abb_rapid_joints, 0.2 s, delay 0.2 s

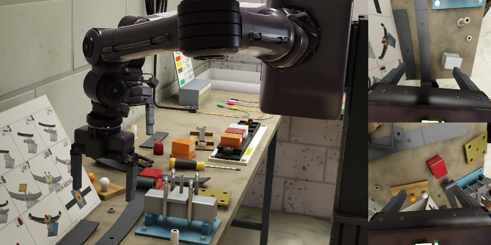R joints 91 35 -100 87 -72 18 75, 495 -99 154, -16 29 -94, -91 33 25, 110. L joints 125 74 -134 117 -76 3 -148, 395 353 165, 1 0 -100, -99 14 -1, 110. Torso joints 823. Base. Camera -37 1423 609, 24 -94 -25, -96 -26 5
T_ROB_R: MoveAbsJ [90.7,34.6,-99.8,87.2,-72.4,18.5,75.3], vmax, fine, tool0;
T_ROB_R: g_MoveTo 110.0;
T_ROB_L: MoveAbsJ [124.6,73.7,-134.5,117.0,-75.7,2.9,-148.0], vmax, fine, tool0;
T_ROB_L: g_MoveTo 110.0;
Set_torso [822.8];
Set_base [0.0,0.0,0.0];

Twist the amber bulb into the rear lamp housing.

T_ROB_R: MoveAbsJ [99.7,24.3,-108.8,85.5,-72.9,15.7,71.8], vmax, fine, tool0;
T_ROB_L: MoveAbsJ [124.4,73.6,-134.6,117.0,-75.4,2.8,-147.9], vmax, fine, tool0;
Set_torso [824.2];
Set_base [0.0,-0.1,0.0];
